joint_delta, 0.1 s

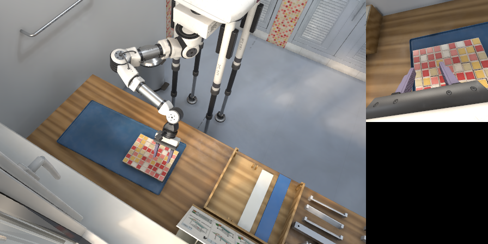R joints 31 98 -100 122 -128 71 88, 737 230 78, 61 15 -78, 22 -98 -1, 60. Torso joints 567. Base. Camera 1126 572 1263, -44 -28 -85, -60 80 5

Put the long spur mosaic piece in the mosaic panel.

R537550556521573468428500 T497
